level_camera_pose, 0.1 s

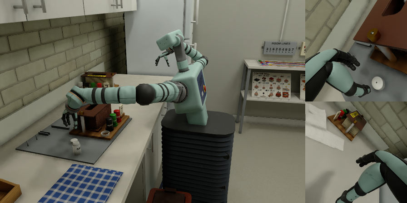R 74 447 1845, 0 100 0, -95 0 30, 81, tips 13 -10 103, 18 89 104, 3 90 105. L -395 537 1015, 1 100 1, 81 0 -59, 47, tips 12 -10 104, 20 -69 105, 5 -69 105. Base. Camera 640, 0 38 93, 100 1 0
R519612711500600500405500530081t500500500i500500500m500500500 L401634504501600501581500441047t500500500i500500500m500500500 B500500500

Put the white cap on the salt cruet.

L401644503500600500585500447047
